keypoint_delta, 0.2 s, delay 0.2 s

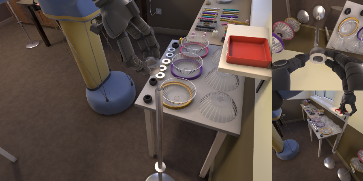R 2 291 391, 44 89 -13, 27 0 96, 42, tips 0 -33 176, 15 31 178, -15 33 178. Base. Camera 1500, -7 71 70, 99 10 0

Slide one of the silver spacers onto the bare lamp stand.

R521500483501500512494500483t500514495i500489497m500486496 B500500500
